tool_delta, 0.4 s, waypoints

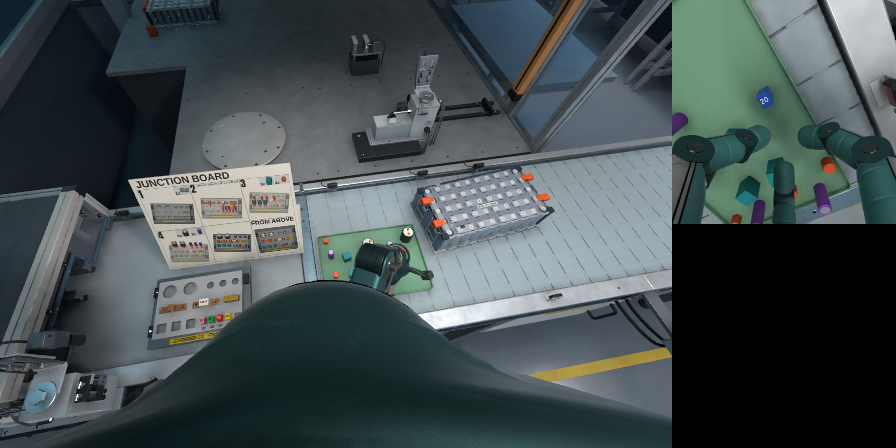R 129 752 256, -1 100 0, -78 -1 -62, 28, tips 0 -22 153, 19 11 152, -19 11 152. Base. Camera 843, 0 87 50, 100 0 0

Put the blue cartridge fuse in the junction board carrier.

R516473509501501504501t500499499i500500500m500500500 B500500500
